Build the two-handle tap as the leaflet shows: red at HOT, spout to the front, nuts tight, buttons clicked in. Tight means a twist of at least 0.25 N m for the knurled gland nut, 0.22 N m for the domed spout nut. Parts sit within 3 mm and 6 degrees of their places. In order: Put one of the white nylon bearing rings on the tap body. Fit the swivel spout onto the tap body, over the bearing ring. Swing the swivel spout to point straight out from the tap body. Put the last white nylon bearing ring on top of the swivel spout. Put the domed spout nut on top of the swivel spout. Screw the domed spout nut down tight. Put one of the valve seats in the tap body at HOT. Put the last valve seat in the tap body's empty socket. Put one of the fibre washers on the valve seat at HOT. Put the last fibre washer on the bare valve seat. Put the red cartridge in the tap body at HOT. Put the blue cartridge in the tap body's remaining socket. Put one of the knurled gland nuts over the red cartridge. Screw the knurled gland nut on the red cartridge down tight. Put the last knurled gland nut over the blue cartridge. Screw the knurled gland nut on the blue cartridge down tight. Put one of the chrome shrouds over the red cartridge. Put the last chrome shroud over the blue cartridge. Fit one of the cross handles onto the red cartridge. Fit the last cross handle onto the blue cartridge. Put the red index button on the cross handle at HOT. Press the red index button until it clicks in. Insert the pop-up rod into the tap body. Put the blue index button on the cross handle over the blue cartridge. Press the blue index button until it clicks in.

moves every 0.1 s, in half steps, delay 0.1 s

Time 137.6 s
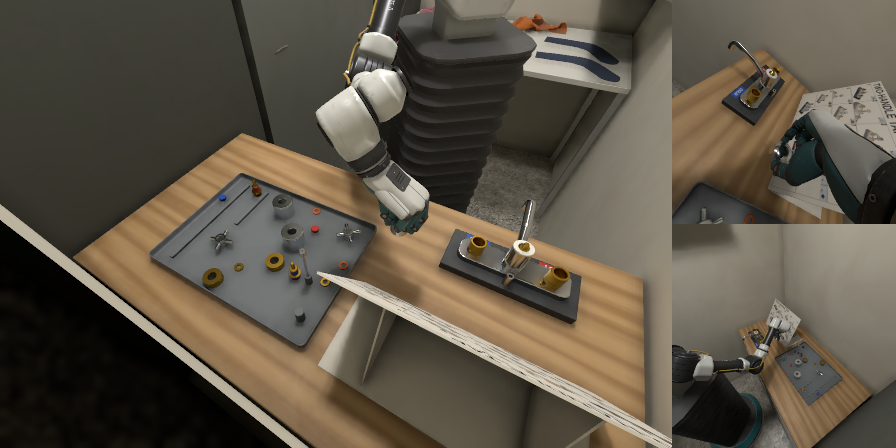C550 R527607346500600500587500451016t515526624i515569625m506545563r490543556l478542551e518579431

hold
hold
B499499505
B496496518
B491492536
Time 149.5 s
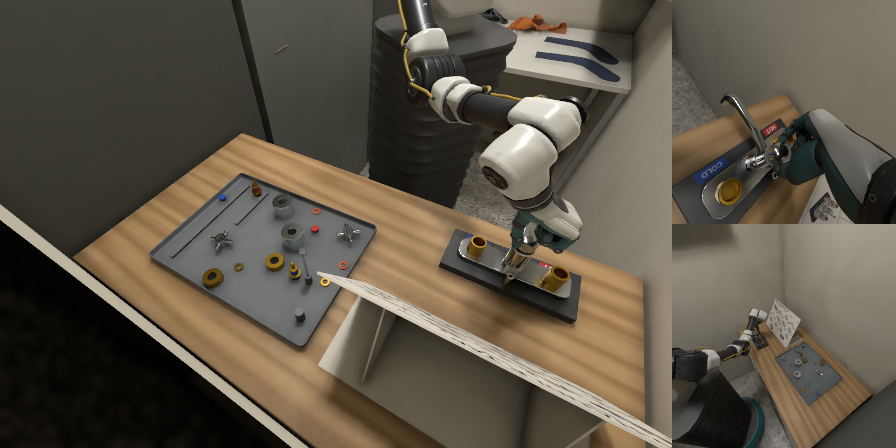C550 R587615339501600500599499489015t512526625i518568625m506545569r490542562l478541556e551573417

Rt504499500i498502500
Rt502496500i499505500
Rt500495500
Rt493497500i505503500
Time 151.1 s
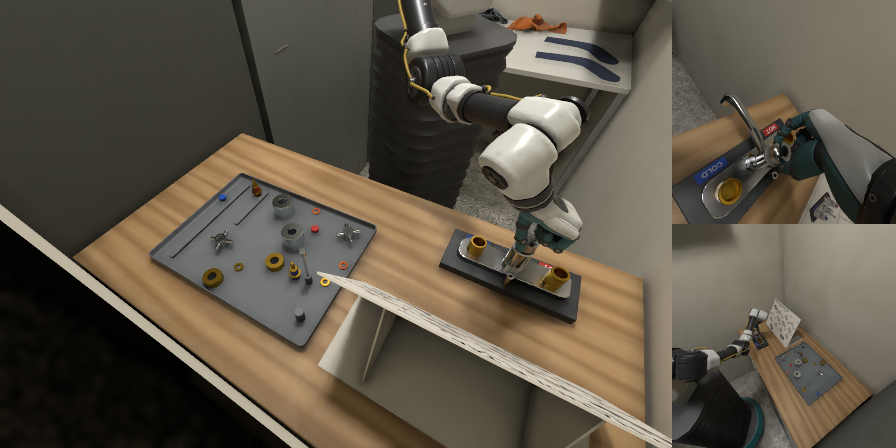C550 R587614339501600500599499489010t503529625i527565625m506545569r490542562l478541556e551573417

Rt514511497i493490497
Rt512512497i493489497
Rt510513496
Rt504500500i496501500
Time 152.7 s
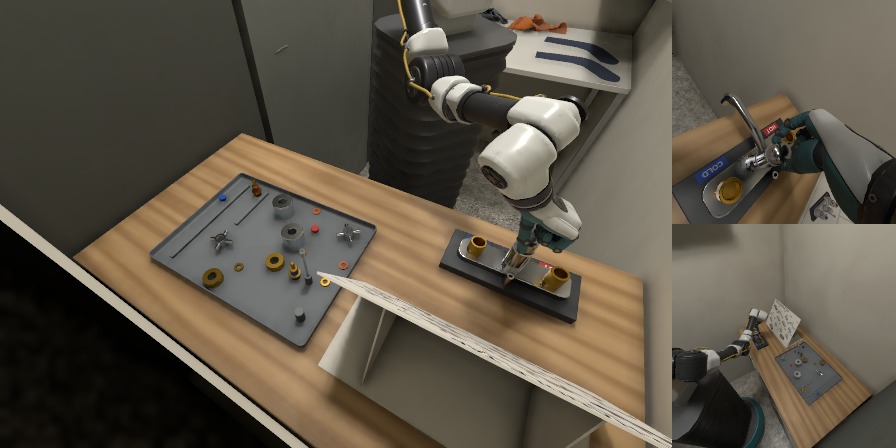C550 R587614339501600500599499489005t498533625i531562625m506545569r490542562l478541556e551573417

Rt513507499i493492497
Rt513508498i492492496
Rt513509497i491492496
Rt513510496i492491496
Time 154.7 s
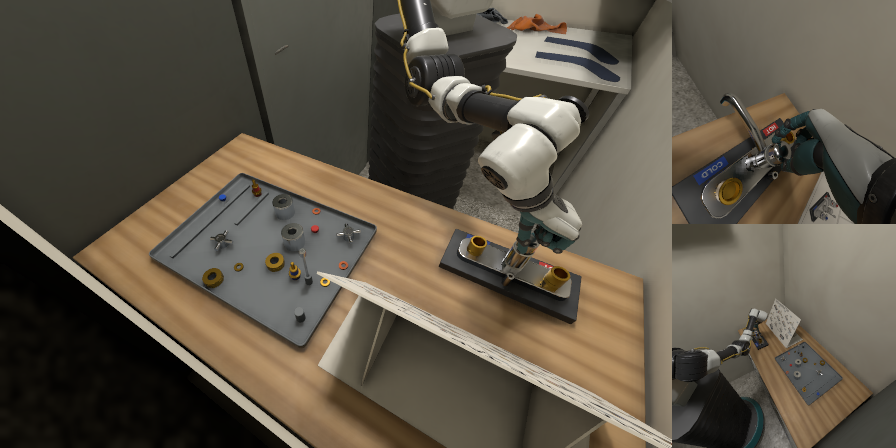C550 R587614339501600500599499489007t499532625i530562626m506545569r490542562l478541556e551573417

Rt513508498i493492496
Rt514509497i492492496
Rt514510497i492491496
Rt514511497i492490497
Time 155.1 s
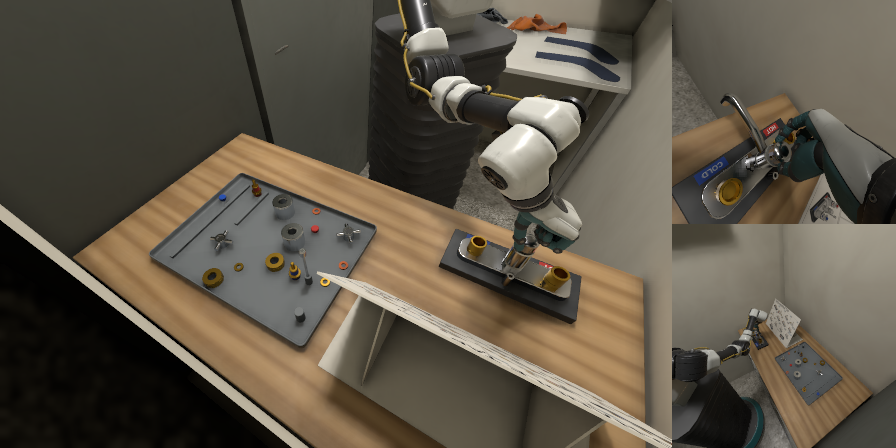C550 R587615339501600500599499489013t505528625i524566625m506545569r490542562l478541556e551573417

Rt513513497i494488497
Ri497488497
Rt504499500i497501500
Rt502496499i499504500
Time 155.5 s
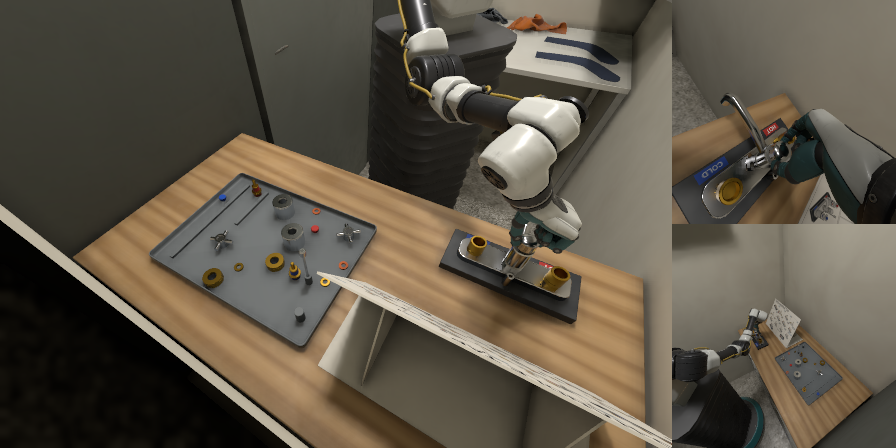C550 R587615339501600500599499489016t516526625i515569626m506545569r490542562l478541556e551573417

Rt501495499
Rt495497499i504503499
Rt487501500i512499500
Rt481506500i517494500
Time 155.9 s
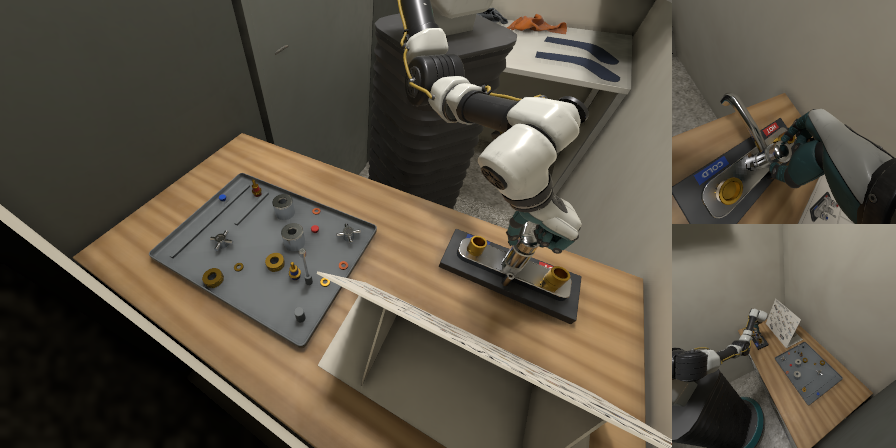C550 R587615339501600500599499489022t511522624i520573625m506545569r490542562l478541556e551573417

Rt483509500i515492500
Rt493510500i507491499
Rt503512500i498489499
Rt510513499i493487497
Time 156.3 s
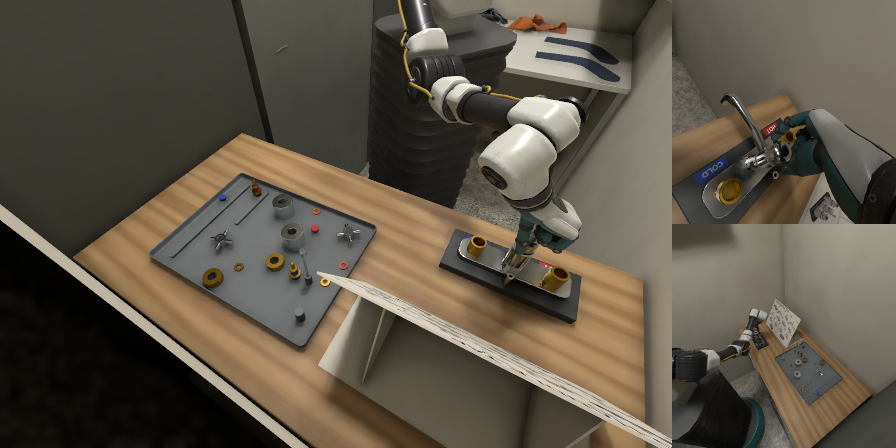C550 R587615339501600500599499489008t496531625i534564625m506545569r490542562l478541556e551573417

Rt512509500
Ri494492497
Rt511507499i493492497
Rt512507498i492492497
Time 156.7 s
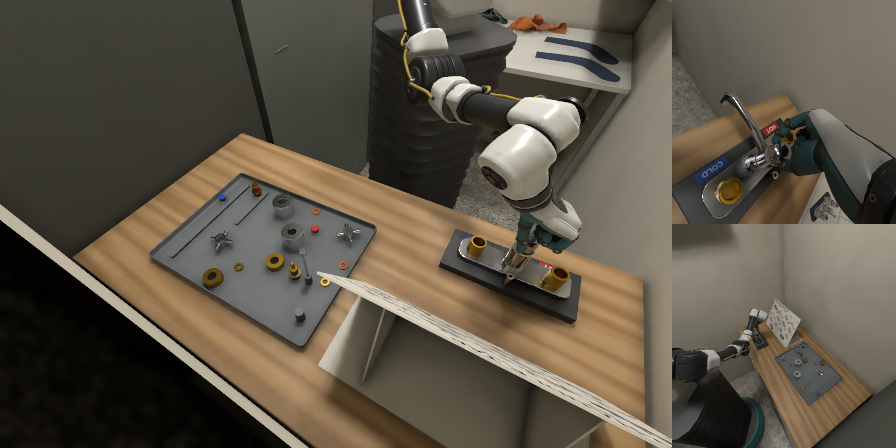C550 R587615339501600500599499489006t500532625i531562625m506545569r490542562l478541556e551573417

Rt513508497i492492496
Rt514509497i492492496
Rt513511497i492491497
Rt512512497i493490497
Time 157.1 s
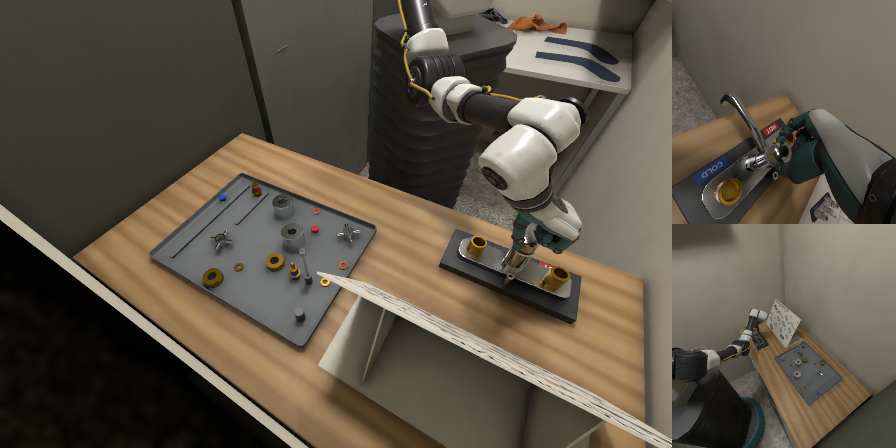C550 R587615339501600500599499489014t508527625i523566625m506545569r490542562l478541556e551573417

Rt510513496
Rt505500500i497501500
Rt503497500i498503500
Rt502496500i498505500
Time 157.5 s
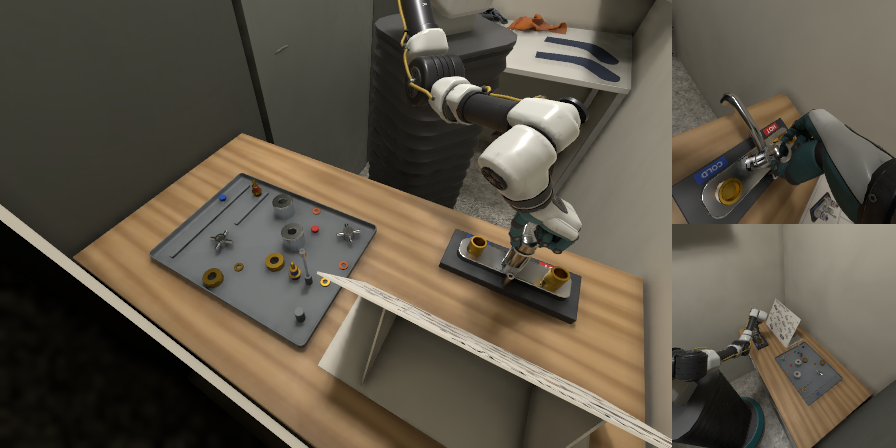C550 R587615339501600500599499489018t516524625i515570625m506545569r490542562l478541556e551573417

Rt498497500i501504500
Rt490499500i509501500
Rt483504500i516496500
Rt482508500i517491500
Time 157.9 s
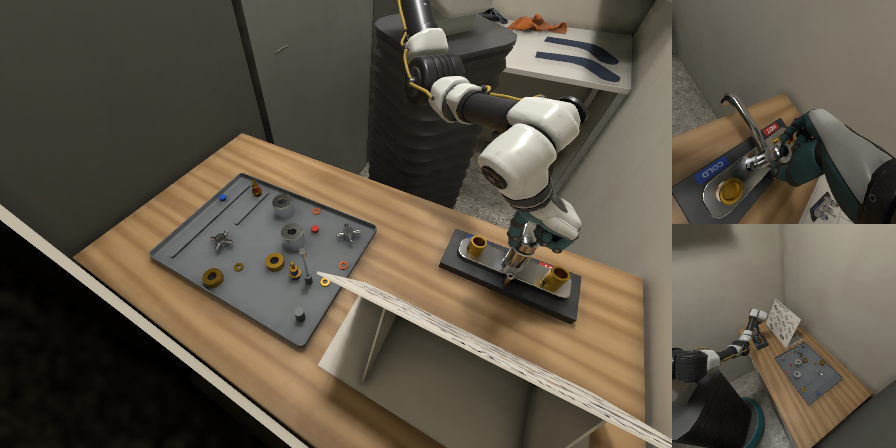C550 R587615339501600500599499489021t507522625i524572626m506545569r490542562l478541556e551573417

Rt489510499i510491499
Rt499511500i501490499
Rt507513499i494488497
Rt510513499i493488497
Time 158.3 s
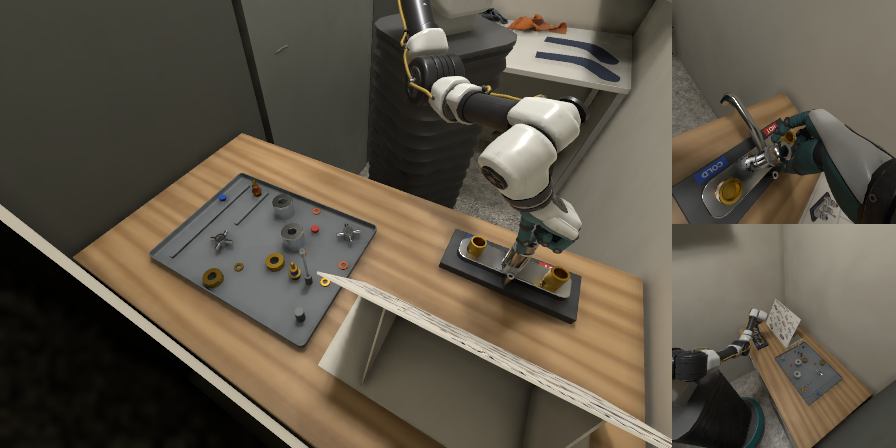C550 R587615339501600500599499489006t497532625i532562625m506545569r490542562l478541556e551573417

Rt511508500i494491498
Rt512507499i494492497
Rt512507499i492492497
Rt513508498i492492497
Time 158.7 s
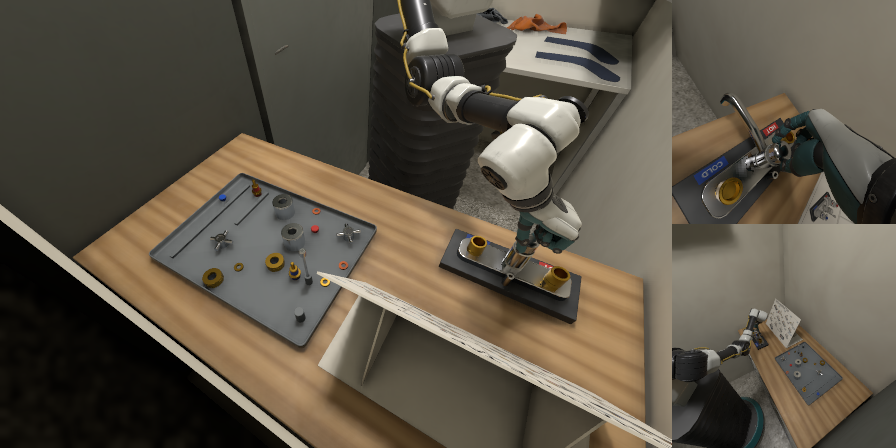C550 R587615339501600500599499489008t502530625i529563625m506545569r490542562l478541556e551573417

Rt513509497i491492496
Rt513510496i492491496
Rt513512496i493490496
Rt512513496i495489497
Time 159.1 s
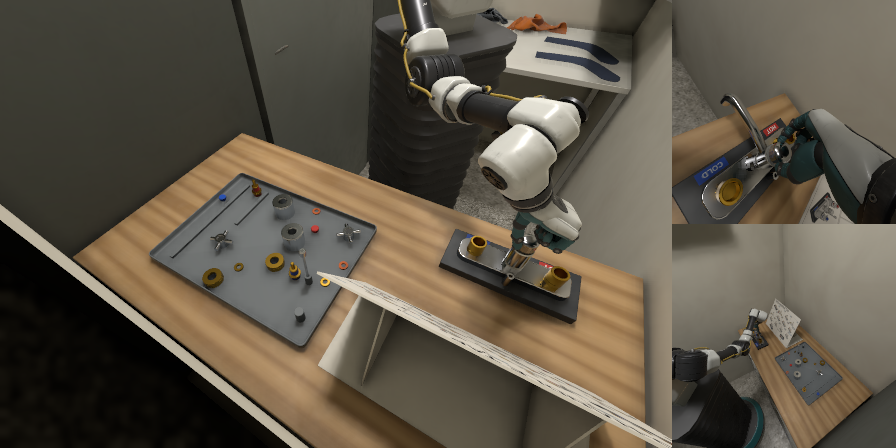C550 R587615340501600500599499489015t509526625i520567625m506545569r490542562l478541556e551573417

hold
Rt504499500i498502500
Rt501496500i498505500
Rt499495500i499504500
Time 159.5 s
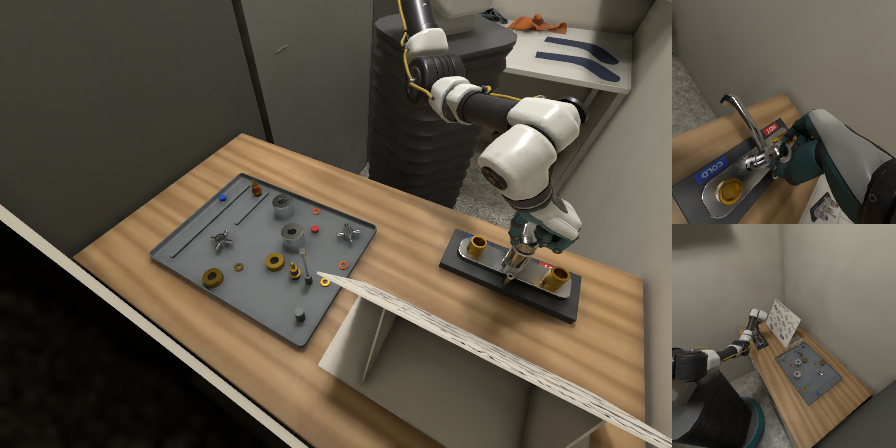C550 R587615339501600500599499489017t517525624i515570625m506545569r490542562l478541556e551573417

Rt493497500i506502500
Rt485502500i514498500
Rt482507500i518493500
Rt486510500i514491500
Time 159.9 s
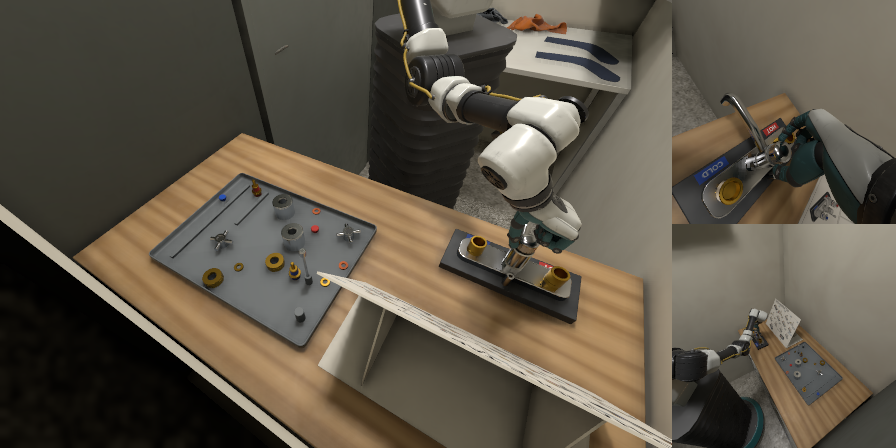C550 R587615339501600500599499489021t506523625i524572625m506545569r490542562l478541556e551573417

Rt495510500i505490499
Rt504512499i496489498
Rt510513499i492487497
Rt511508500i493491498
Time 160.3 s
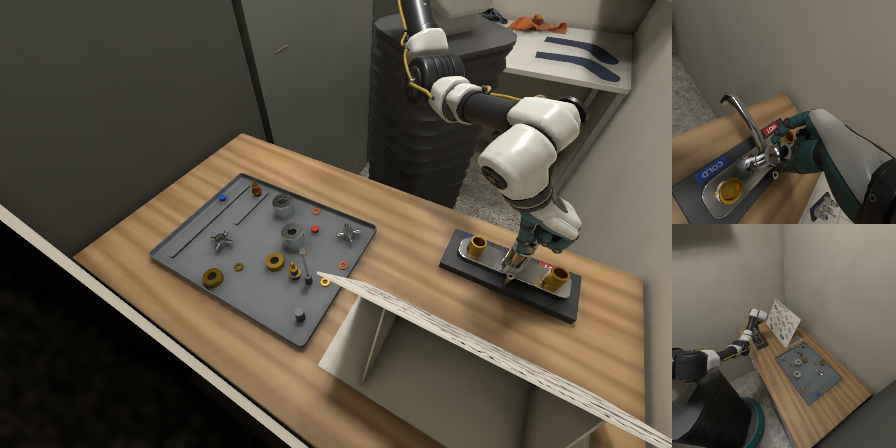C550 R587615339500600500599500489005t498533625i532561625m506545569r490542562l478541556e551573417

Rt512507500
Rt512507499i493492497
Rt512508498i492492496
R501498504t513509497i492492496
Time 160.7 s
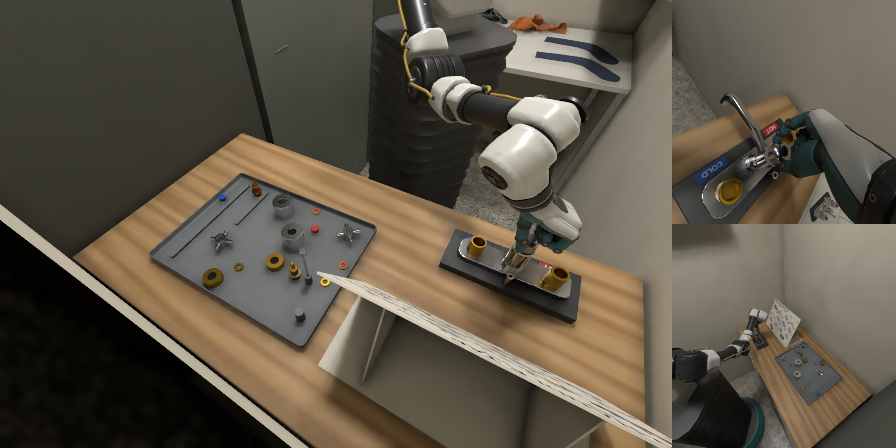C550 R587615339501600500599499489010t503529625i528564626m506545569r490542562l478541556e551573417

Rt513510497i492491496
Rt513511497i493490497
Rt512513497i494489497
Rt510514496i496488497
